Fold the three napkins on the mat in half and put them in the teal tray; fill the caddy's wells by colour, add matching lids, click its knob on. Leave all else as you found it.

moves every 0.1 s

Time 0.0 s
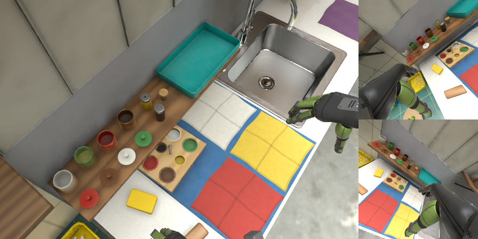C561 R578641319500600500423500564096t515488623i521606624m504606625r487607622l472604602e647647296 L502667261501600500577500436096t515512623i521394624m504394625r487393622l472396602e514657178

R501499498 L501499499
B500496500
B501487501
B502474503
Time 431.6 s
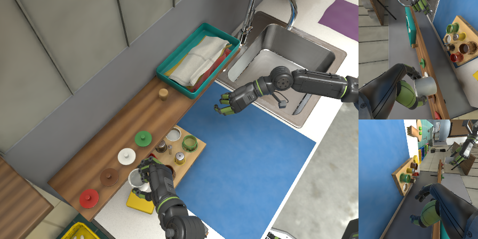C561 R542716387439566544441500419043t515518625i524575625m506576625r490540566l479539560e657683370 L476683305423559525474507404046t515484624i524424625m506423625r490457556l478458551e510662195

L525511518500505500500
L525513520500505500500
L525516522500505500500
L526518523500505500500
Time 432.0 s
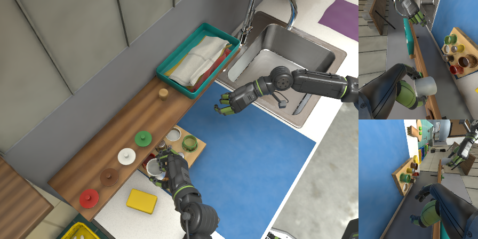C561 R542716387439566544441500419043t515518625i524575625m506576625r490540566l479539560e657683370 L487689315425559530467507406046t515484624i524424625m506423625r490457556l478458551e509665202

L526520523500506500500
L526520524501505500500e500507524
L525520524501504500500e501508526
L524520523500504500500
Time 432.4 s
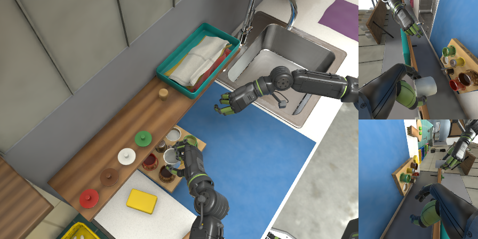C561 R542716387439566544441500419043t515518625i524575625m506576625r490540566l479539560e657684370 L498698326428559536460507408046t515484624i524424625m506423625r490457556l478458551e509668212

L522521523500504500500
L520521524
L519523526500502500500
L519524527500503500500
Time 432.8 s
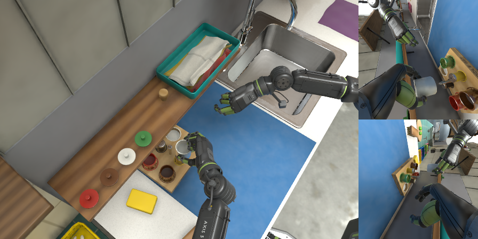C561 R542716388439566544441500419043t515518625i524575625m506576625r490540566l479539560e657684370 L508710340430560539456507410046t515484624i524424625m506423625r490457556l478458551e510675225

L518524527
L516523526501502501500
L513522523
L509520521
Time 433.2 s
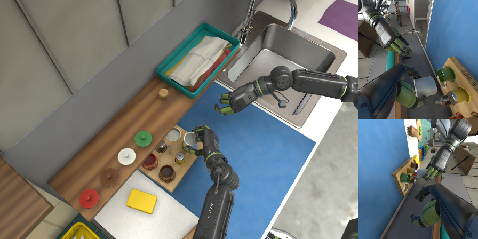C561 R542716388439566544441500419043t515518625i524575625m506576625r490540566l479539560e657684370 L514721352430559541454507411046t515484624i524424625m506423625r490457556l478458551e514683237

L503517520500501500500
L497514521e512506521
L491511521e513504522
L486509521e513501520
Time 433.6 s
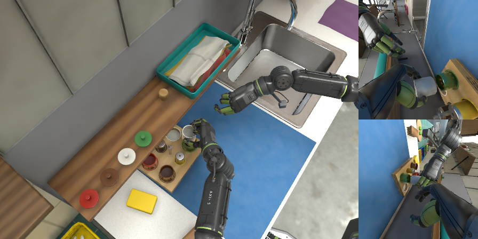C561 R542716388439566544441500419043t515518625i524575625m506576625r490540566l479539560e657683370 L513727361431559541454507412046t515484624i524424625m506423625r490457556l478458551e520687246

L482507519
L480503516
L480500513
L482500509
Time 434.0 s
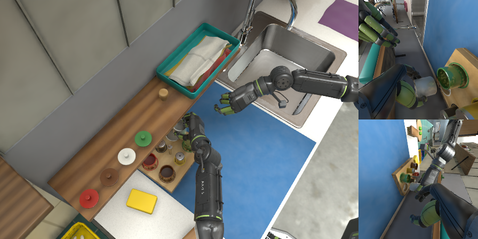C561 R542716388439566544441500419043t515518625i524575625m506576625r490540566l479539560e657683370 L503730370431560541453507412046t515484624i524424625m506423625r490457556l478458551e525686253

L485501506
L489506503
L493510501
L495513499
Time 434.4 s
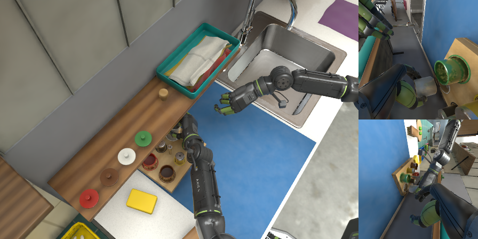C561 R542716388439566544441500419043t515518625i524575625m506576625r490540566l479539560e657683370 L498733372431559541453507412046t515484624i524424625m506423625r490457556l478458551e528687257

L498511498
L500509498t500483497m500508498
L501507498
L501506497
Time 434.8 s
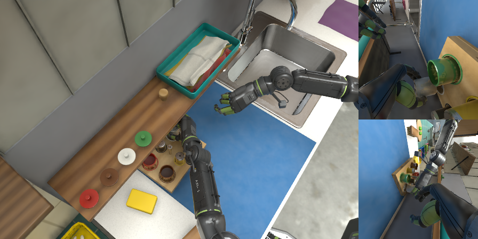C561 R542716388439566544441500419043t515518625i524575625m506576625r490540566l479539560e657683370 L497739372431559541453507412046t515484624i524424625m506423625r490457556l478458551e530690259

L502505497e503510501
L502503497e503510501
L501501497e503506501
hold
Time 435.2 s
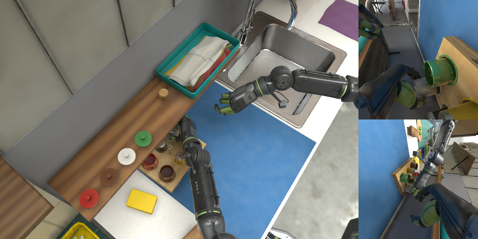C561 R542716388439566544441500419043t515518625i524575625m506576625r490540566l479539560e657683370 L497740372431559541453507412046t515484624i524424625m506423625r490457556l478458551e530693258

hold
hold
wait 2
L501498496
hold
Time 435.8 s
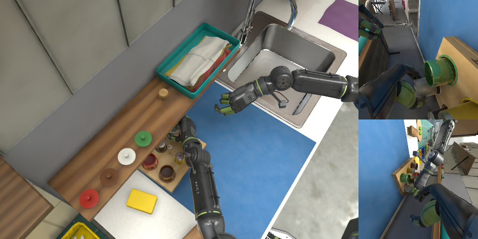C561 R542716388439566544441500419043t515518625i524575625m506576625r490540566l479539560e657683370 L497740372431559541453507412046t515484624i524424625m506423625r490457556l478458551e530693258

hold
L502498497
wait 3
L502499497
L502500496
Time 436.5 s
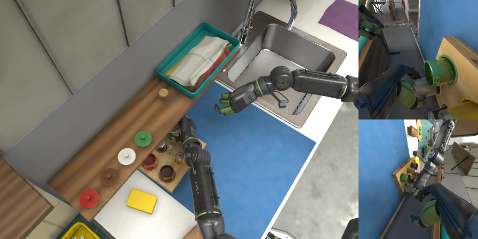C561 R542716388439566544441500419043t515518625i524575625m506576625r490540566l479539560e657683370 L498740372431559541453507412046t515484624i524424625m506423625r490457556l478458551e530693258

L502501496
L502502497
L502503497
L502504497e503507502
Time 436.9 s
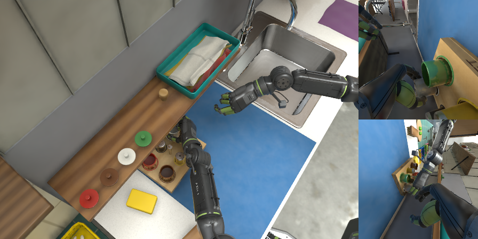C561 R542716388439566544441500419043t515518625i524575625m506576625r490540566l479539560e657683370 L498742372431559541453507412046t515484624i524424625m506423625r490457556l478458551e530694258

L501504497e504509502
L501503498
L501501498
L502501497
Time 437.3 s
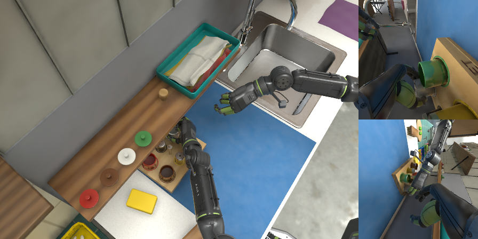C561 R542716388439566544441500419043t515518625i524575625m506576625r490540566l479539560e657683370 L498744372431559541453507412046t515484624i524424625m506423625r490457556l478458551e531697258

hold
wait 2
L501499497
L501501497
L502502497
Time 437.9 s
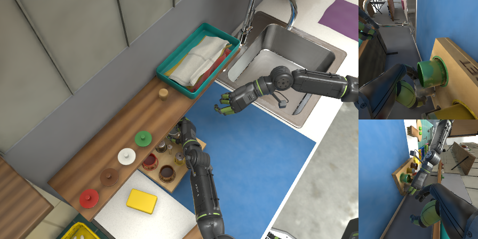C561 R542716388439566544441500419043t515518625i524575625m506576625r490540566l479539560e657683370 L498744371431559541453507412046t515484624i524424625m506423625r490457556l478458551e531697258

L502502498
L501502498
L501502497
L501502497
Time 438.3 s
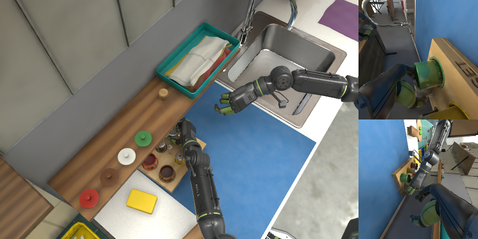C561 R542716388439566544441500419043t515518625i524575625m506576625r490540566l479539560e657683370 L498746372431559541453507412046t515484624i524424625m506423625r490457556l478458551e532698258

L501501497
hold
hold
Lt501487498i499507499m500506498
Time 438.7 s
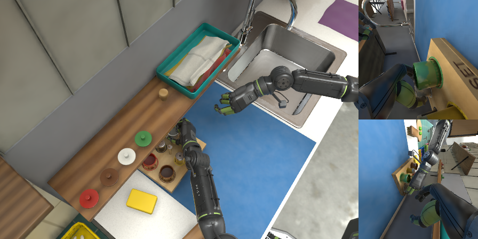C561 R542716388439566544441500419043t515518625i524575625m506576625r490540566l479539560e657683370 L498746372431559541453507412046t515484624i523424625m506423625r490457556l478458551e532698259

L502500497t500496500i500502500m500502500
Lt500501500i500499500m500499500
Lt500503500i500497500m500497500
Lt500504500i500495500m500495500
Lt501509500i500490500m500491500r500500503l500501504
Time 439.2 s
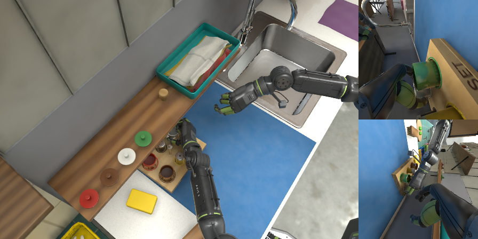C561 R542716388439566544441500419043t515518625i524575625m506576625r490540566l479539560e657683370 L498747372431559541453507412054t514488624i523420626m506419625r490457556l478458551e532699259

Lt501506500i500492500m500494500r500501504l500501503
Lr500502507l501502505
Lr500501504l500500503
L501496497r500499503l500500503
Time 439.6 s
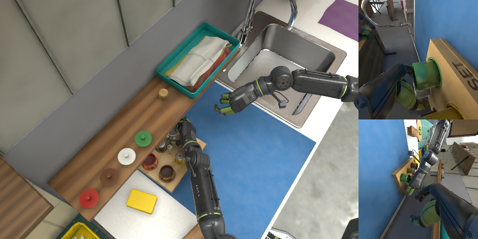C561 R542716388439566544441500419043t515518625i524575625m506576625r490540566l479539560e657683370 L498747372431559541453507412065t515493624i523413626m506414625r490459562l478460556e532699259

L501494497r500500502l500500503
L501492497r500500502l500500502
L502489497
L503485497r500501501l501500501
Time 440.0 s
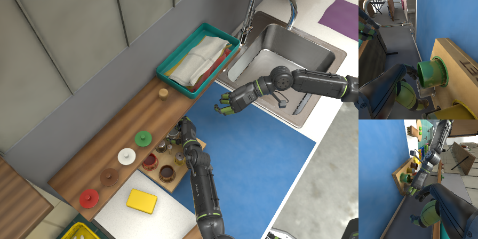C561 R542716388439566544441500419043t515518625i524575625m506576625r490540566l479539560e657683370 L498744371431559541453507412065t515493624i523413626m506414625r490459565l478460558e531697258

L504482497r500501501
L505480495r500501501
L507480493l500501501
L510483491
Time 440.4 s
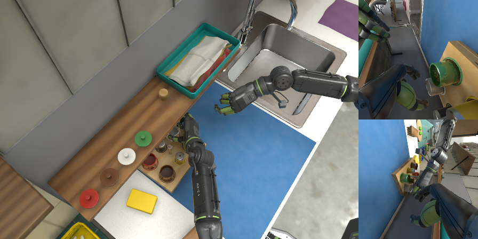C561 R542716388439566544441500419043t515518625i524575625m506576625r490540566l479539560e657683370 L500736370431559541453507412065t515493624i523413626m506414625r490460566l479460559e527694255

L513488488
L516491485
L518491482t500501500i500499500m500498500
L518487480
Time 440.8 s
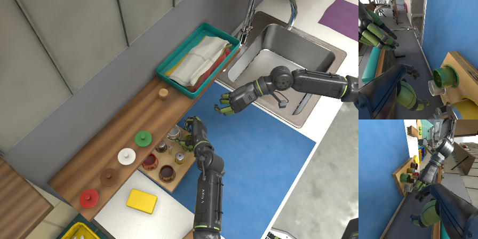C561 R542716388439566544441500419043t515518625i524575625m506576625r490540566l479539560e657683370 L506732365431559541453507412066t515494624i523413626m506413625r490460566l478461560e523694248

L517484478t500502500i500498500m500497500
L515483476
L512483476t500503500i500497500m500497500
L509485480m500498500
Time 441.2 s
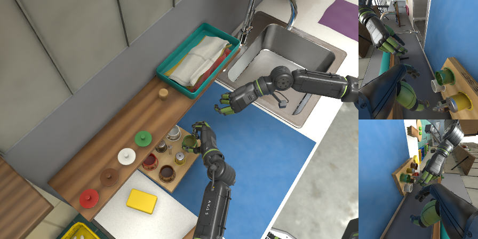C561 R542716388439566544441500419043t515518625i524575625m506576625r490540566l479539560e657683370 L513725355431559541453507412070t515496624i523411626m506410625r490460566l478461560e517694240

L506489485
L503495491e497495496
L501498497
hold
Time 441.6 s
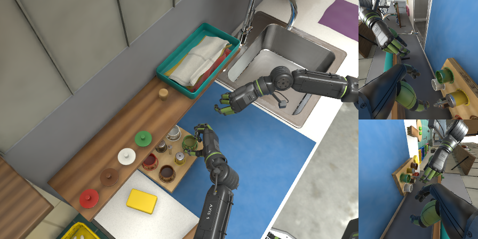C561 R542716388439566544441500419043t515518625i524575625m506576625r490540566l479539560e657683370 L514722352431559541453507412073t515497624i523409626m506409625r490460566l478461560e516692237

hold
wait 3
L500499499
hold
hold
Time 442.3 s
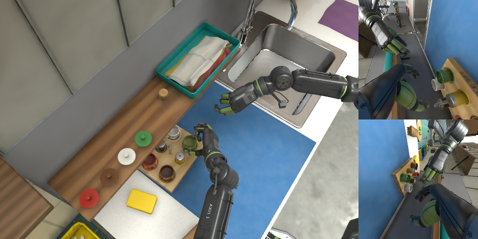C561 R542716387439566544441500419043t515518625i524575625m506576625r490540566l479539560e657683370 L514722352431559541453507412073t515497624i523409626m506409625r490460566l478461560e516692238

hold
Li500499500m500501500
Lt500504500i498495500m499512498
Lt500509500i495490500m499532483
Lt500513499i493488498m500543461
Lt500511499i494491498m501531456
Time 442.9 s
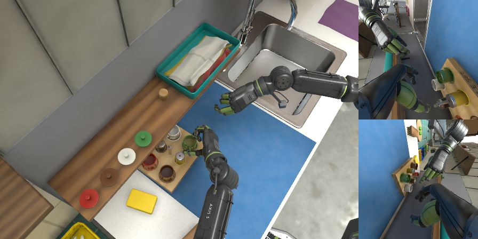C561 R542716388439566544441500419043t515518625i524575625m506576625r490540566l479539560e657683370 L514722352431559541453507412070t515506624i519399625m505443606r490460566l478461560e516692238

Lm501513470
hold
Lm500501496
Lm500500498
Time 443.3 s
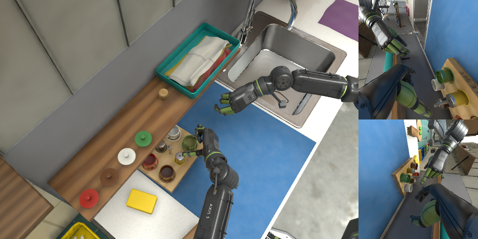C561 R542716388439566544441500419043t515518625i524575625m506576625r490540566l479539560e657683370 L514722352431559541453507412072t515512623i515394624m506457575r490460566l478461560e516692238

L499497497t500498501i500503501
L498493494
L496487489t500495501i500504501
L493482484t500497501i500506502l500500499
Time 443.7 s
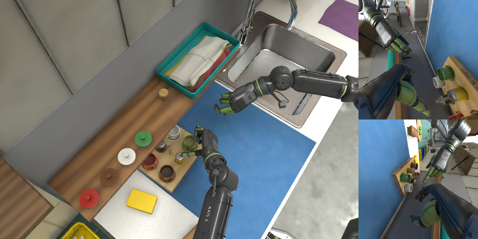C561 R542716388439566544441500419043t515518625i524575625m506576625r490540566l479539560e657683370 L513719349431559541453507412067t515509624i515398625m506456574r490460566l478461560e515690236

L491478480t500492502i500512502m500500498r500499498l501500498
L489475478t500498501i500504501m500500499r500499500l501500500
L488475478t500495501i500505501m500500499r500500499l500500499
L488476479t500499499i500499499m500500501r500500501l500500501
